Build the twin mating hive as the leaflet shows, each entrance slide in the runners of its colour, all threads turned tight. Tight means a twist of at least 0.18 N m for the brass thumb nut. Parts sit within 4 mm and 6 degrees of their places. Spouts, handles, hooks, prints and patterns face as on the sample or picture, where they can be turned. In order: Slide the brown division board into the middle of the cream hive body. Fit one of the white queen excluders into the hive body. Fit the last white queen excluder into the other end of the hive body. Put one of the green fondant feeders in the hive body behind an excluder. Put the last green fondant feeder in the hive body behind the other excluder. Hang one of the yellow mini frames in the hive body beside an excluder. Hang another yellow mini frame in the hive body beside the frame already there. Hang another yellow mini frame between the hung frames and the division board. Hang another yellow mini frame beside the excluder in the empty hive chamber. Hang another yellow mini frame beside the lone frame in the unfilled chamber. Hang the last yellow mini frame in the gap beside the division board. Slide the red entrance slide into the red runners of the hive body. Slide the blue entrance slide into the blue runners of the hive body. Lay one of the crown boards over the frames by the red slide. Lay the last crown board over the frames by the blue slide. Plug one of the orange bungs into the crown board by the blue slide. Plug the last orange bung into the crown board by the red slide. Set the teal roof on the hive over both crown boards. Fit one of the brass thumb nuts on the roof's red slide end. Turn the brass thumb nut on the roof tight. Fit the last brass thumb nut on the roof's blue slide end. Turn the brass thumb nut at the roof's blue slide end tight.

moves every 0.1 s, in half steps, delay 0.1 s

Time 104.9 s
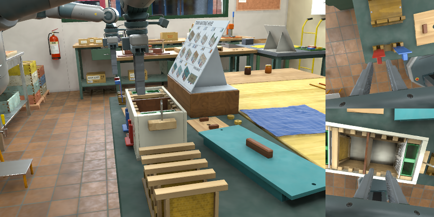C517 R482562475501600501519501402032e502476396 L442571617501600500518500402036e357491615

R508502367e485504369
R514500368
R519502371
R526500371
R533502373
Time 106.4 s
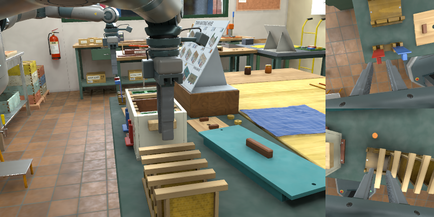C517 R501570405500600500519500402032e477489325 L442571616500600500518500402036e357491615

hold
hold
hold
R499504498
R500512500e504498502
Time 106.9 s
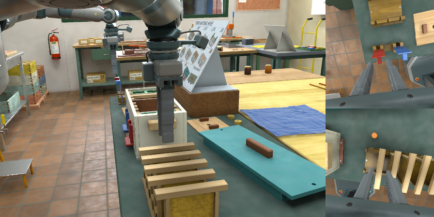C517 R500571405500600500518500402032e478489325 L442571616501600500518500402036e357491615

R500526500e506504505
R500534500e508506507
R499534498
R499526498
hold
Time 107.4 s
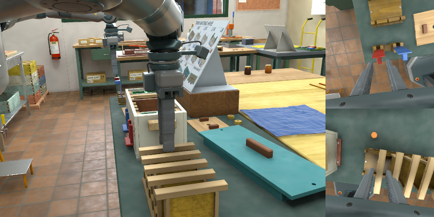C517 R501577406500600500518500402032e479491326 L442571616500600500518500402036e357491615

hold
hold
R499500498502500499480
hold
hold
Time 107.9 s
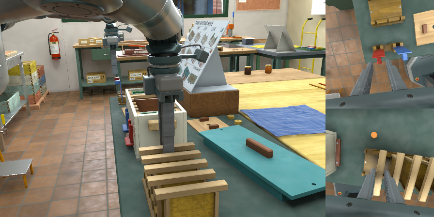C517 R501578406500600500518500402016e479491326 L442571616501600500518500402036e357491615

hold
R499496498
R499486498500500500494
R499472498
R496450498
R497430500
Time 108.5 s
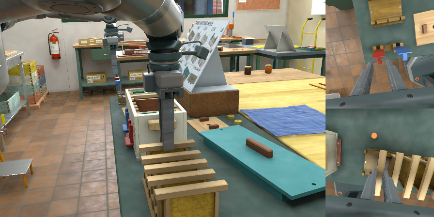C517 R501574406500600500518500402016e478490325 L442571616500600500518500402036e357491615

R497408500
R499394498e492460499
R500382500e492450503
R498374504e496444511
R495374521
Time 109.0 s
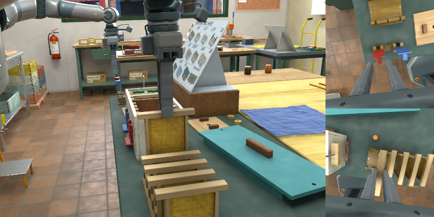C517 R501552406500600500518500402016e475481324 L442571616500600500518500402036e357491615

R493380540
R488396568
R485414591
R482438610e548436601
R481458619e547440610
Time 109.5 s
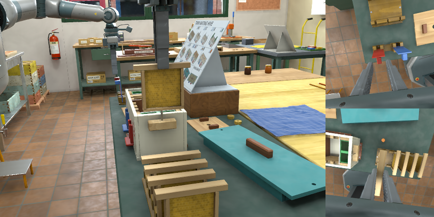C517 R499530421500600500519500402016e482468338 L442571616500600500518500402036e357491615

R478476625e547450617
R480488627e545462621
R480498627e543472625
R480506627e537478627
R480512627e532484628
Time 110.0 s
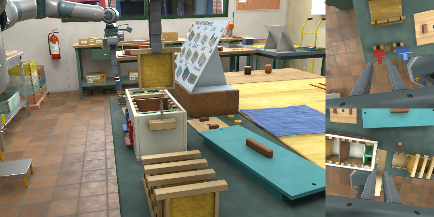C517 R495528446500600499518499402016e489460358 L442571616500600500518500402036e357491615

R480514627e526490630
R480516627e521496629
R480516624e515500631
R480516624e509502630
R480516624e505508631
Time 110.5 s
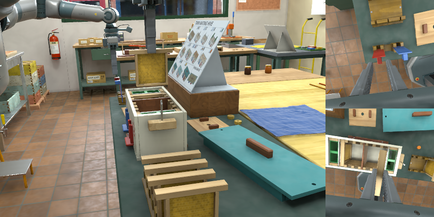C517 R491531477500600499518499402016e495457392 L442571617500600500518500402036e357491615

R478518625e498510631
R480520624
R482530610
R485542594
R491544559
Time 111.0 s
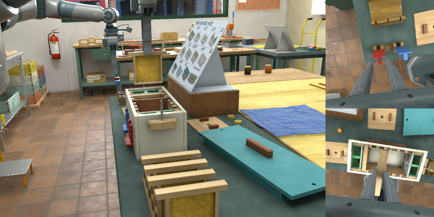C517 R487536501500600499519499402016e494459414 L442571617501600500518500402036e357491615

R494538529
R498522507
hold
hold
hold
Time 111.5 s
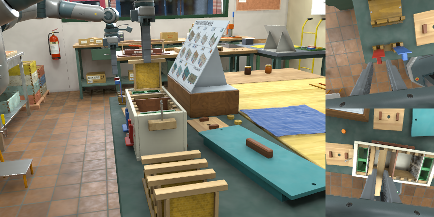C517 R487543507500600500518500402016e494463422 L442571616501600500518500402036e357491615

hold
R500508497
R500520497
R500542497
R500560497500502500500
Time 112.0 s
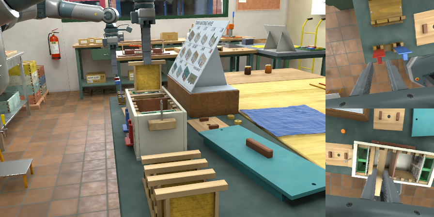C517 R487545507500600500518500402016e494464422 L442571617501600500518500402036e357491615

R499576496
R499584496
R498584497
R498580497
R499566498
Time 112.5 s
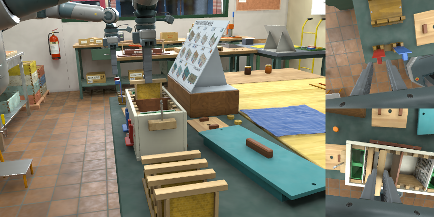C517 R487562507500600500518500402016e497473424 L442571617501600500518500402036e357491615

R498552497
R499540498
R498532497
R498528497
R498524497e500512510
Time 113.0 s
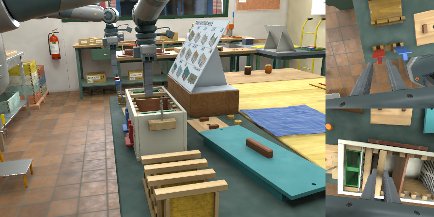C517 R487573507500600500518500402016e498480426 L442571616501600500518500402036e357491615

hold
R499504498
hold
R500500497
hold
R500500497500500500510
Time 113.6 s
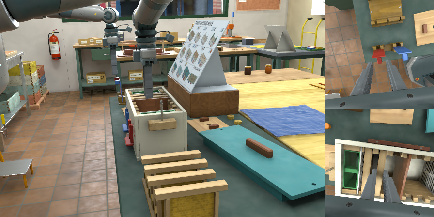C517 R487575507500600500518500402016e498481426 L442571616501600500518500402036e357490615

R499500496500500500506
R498496497
R498484497
R498470497
R498448487
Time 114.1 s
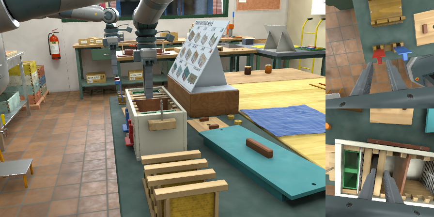C517 R487573507500600500518500402022e498480426 L442571616500600500518500402036e357490615

R495432469
R491438434
R488458400500500500510
R486480374
R486492364
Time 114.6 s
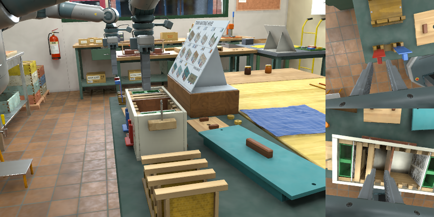C517 R485563492501600500518500402032e500472411 L442571616501600500518500402036e357490615

R488496362
R492500364e501492377
R494500365e494494375
R499500364e489498371
R503498363e484508368
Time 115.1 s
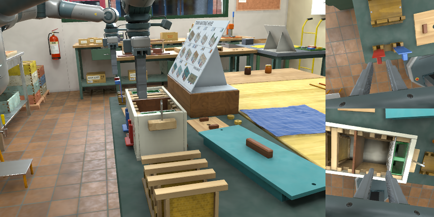C517 R484563464500600501518500402032e499470383 L442571617501600500518500402036e357491615

R509498364e476508363
R514500365
R520500366
R524500368
R532500369e444526367
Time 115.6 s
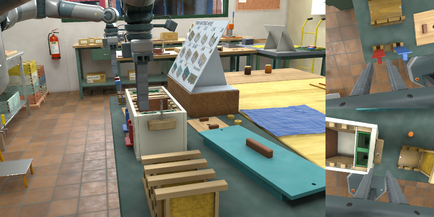C517 R487563438500600501518500402032e494472359 L442571616501600500518500402036e357491615

R539500371e438526376
R546498374e434528384
R549500374e432536391
R551502377e432538401
R545518387e440536422
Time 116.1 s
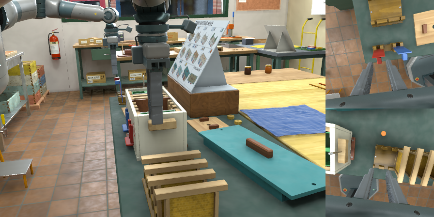C517 R496563410500600500518500402032e480479330 L442571616501600500518500402036e357491615

R539532404e453534443
R525540437e473530467
R513536468
R503522490
R499510498
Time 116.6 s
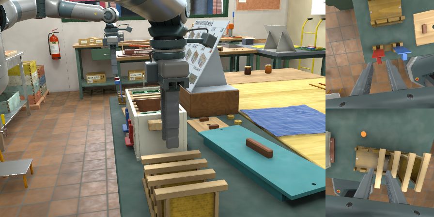C517 R503570395500600500518500402032e470486318 L442571616501600500518500402036e357491615

hold
hold
R498506497500498500500
R499514498
R499528498500498500500
R500536500
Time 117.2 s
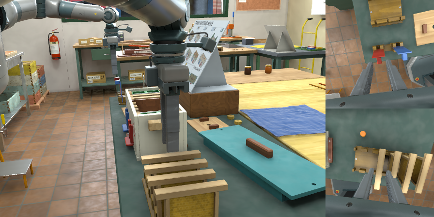C517 R503572395500600500519500402032e471488318 L442571616501600500518500402036e357491615

R499534498
R499526498
hold
hold
hold
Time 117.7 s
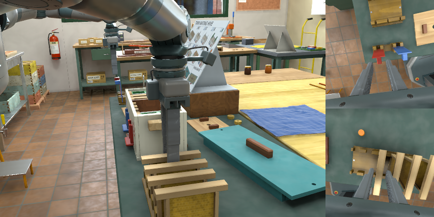C517 R503578395500600500519500402032e471489318 L442571616500600500518500402036e357491615

R499498498500500500480
hold
hold
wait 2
R497486500500498500494
R497472500
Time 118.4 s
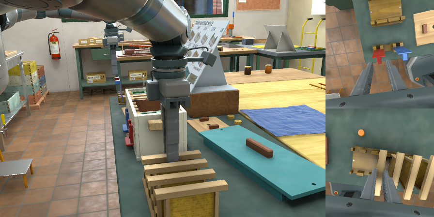C517 R503578395500600500519500402016e471489318 L442571616500600500518500402036e357491615

R497448500
R499428498e492474496
R499406498e490466497
R498390501e492462499
R498378507e496458505
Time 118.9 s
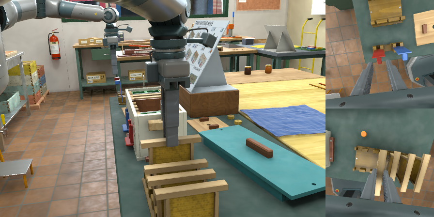C517 R503565395500600500520500402016e469484317 L442571616500600500518500402036e357491615

R496374518e505450516
R493380540e519440536
R489392566e532430556
R483410592e544426577
R483428607500502500500e549426590
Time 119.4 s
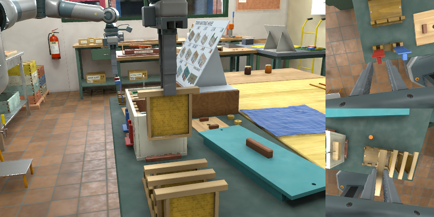C517 R502539403500600500520500402016e473471325 L442571616500600500518500402036e357491615

R479446620e552432601
R480458624e553440608
R480470627e550446615
R478478628e546452620
R479486630e542458623
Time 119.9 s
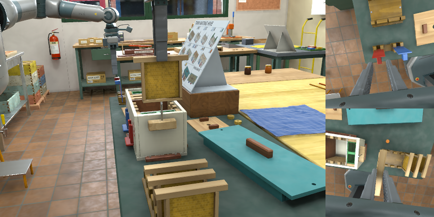C517 R498529429500600499519499402016e484458348 L442571616500600500518500402036e357491615

R479490630
R479490630
R479492630
R479494630
R479494630e513482632
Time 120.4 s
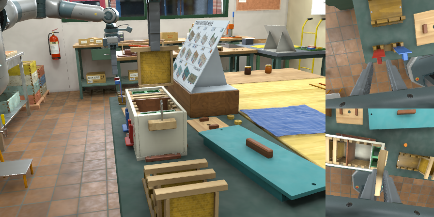C517 R494527458500600499519499402016e490451376 L442571617500600500518500402036e357491615

R478496628
R480502627
R480518624
R481534619
R484558596
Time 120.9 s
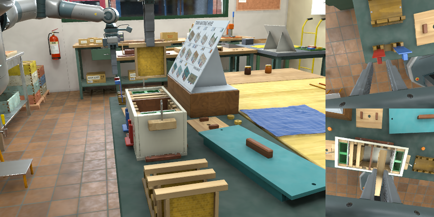C517 R490528486500600499519499402016e492450404 L442571617501600500518500402036e357491615

R488574568
R493570535
R497554512
R497528500
R498512497
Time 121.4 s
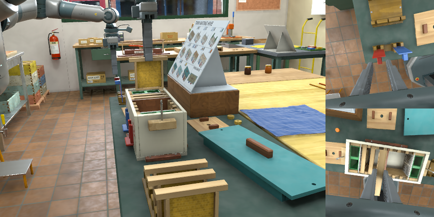C517 R488541498500600499519499402016e493457415 L442571617500600500518500402036e357491615

hold
hold
hold
hold
hold
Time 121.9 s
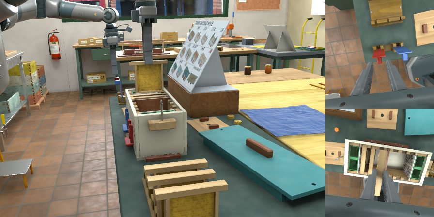C517 R488543498500600500519500402016e493457415 L442571617501600500518500402036e357491615

R499496496
R498496494
hold
R499498496
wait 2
R499508498500502500500
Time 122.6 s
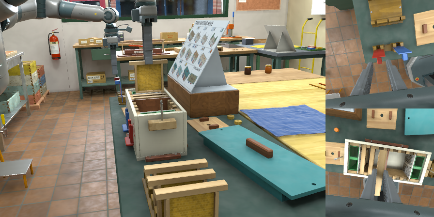C517 R488543498500600500519500402016e494457414 L442571616501600500518500402036e357491615

R500520500
R500542500e506520515
R500560497
R499576496
R499584496
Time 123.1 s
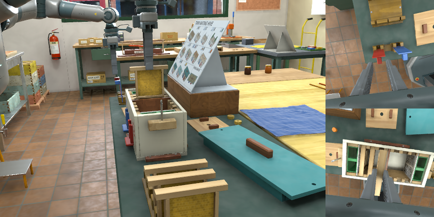C517 R489550498500600499518499402016e495462416 L442571617501600500518500402036e357490615

R498586497500500500500
R498580497
R499566498
R498552497
R499540498
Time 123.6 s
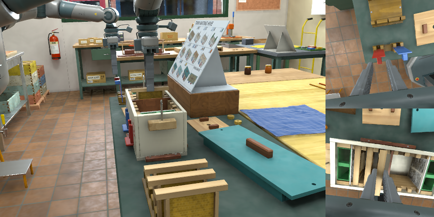C517 R489567498500600499518499402016e497470419 L442571617501600500518500402036e357490615

R498534497
R500528497
R499522498
R499514498
R498506497
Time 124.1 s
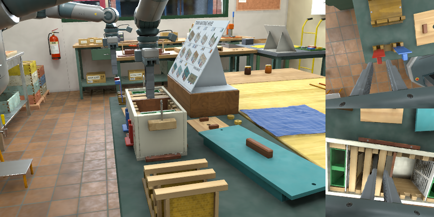C517 R489575498500600499518499402016e498475420 L442571616501600500518500402036e357490615

hold
hold
R499500496500500500510
R500500497500500500506
hold
R499498498
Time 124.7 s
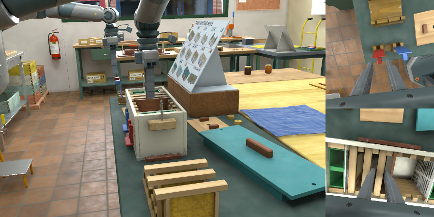C517 R489576498500600499518499402022e499475420 L442571616501600500518500402036e357490615

R498490497
R498478497
R497458490
R496436478e493460478
R493432450e496452451
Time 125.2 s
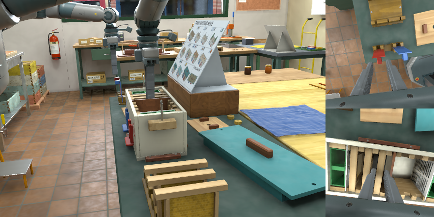C517 R488571498500600499518499402022e498471418 L442571617500600500518500402036e357490615

R489446411e500456420
R486470381500500500510e504470395
R486488364e505482382
R488496362e501490377
R490498363e496496374
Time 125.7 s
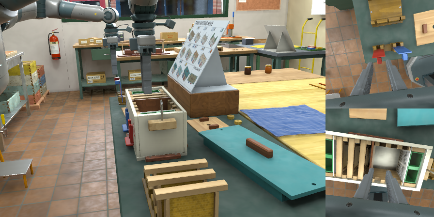C517 R487563480500600500518500402032e498464401 L442571616501600500518500402036e357491615

R493500363e490500373
R498500362e484506368
R502498362e477510365
R505500362e470516363
R510498363e461518360
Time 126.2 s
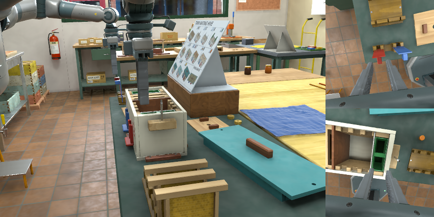C517 R486563448500600500518500402032e494465366 L442571617501600500518500402036e357491615

R516500364e452524359
R523500363e444530360
R530500366500500500500e436540363
R537500368e433562366
R544498371
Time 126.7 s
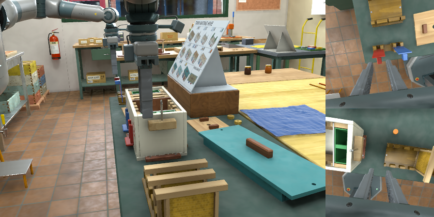C517 R491563419500600501518501402032e481472334 L442571616501600500518500402036e357491615

R548500373
R552500372
R548508380
R543522391
R532534416
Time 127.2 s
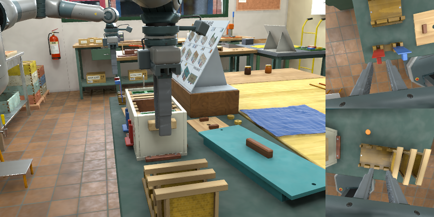C517 R501564392499600501518501402032e465486313 L442571616501600500518500402036e357491615

R520540450
R509532478
hold
hold
hold
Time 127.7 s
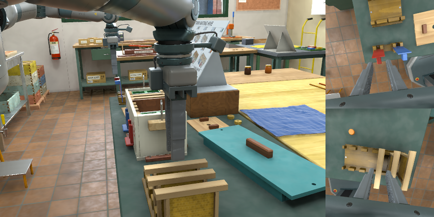C517 R505571383499600500518500402032e462489311 L442571616500600500518500402036e357491615

hold
hold
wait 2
R498500501
R497500502
hold
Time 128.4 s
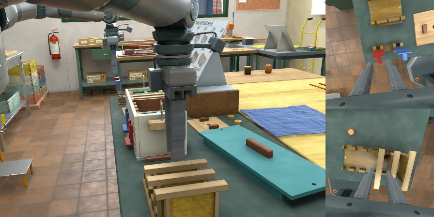C517 R505570384500600500518500402032e462489311 L442571616500600500518500402036e357491615

R498498501
hold
hold
R499504498500498500500
R499512498
R500522500
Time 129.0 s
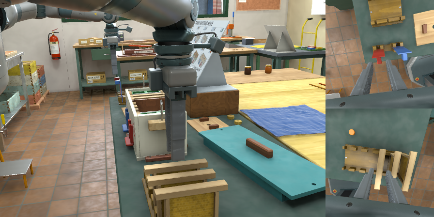C517 R505571384500600500518500402032e463489311 L442571616500600500518500402036e357491615

R500530500
R500528500
R499522498
hold
hold
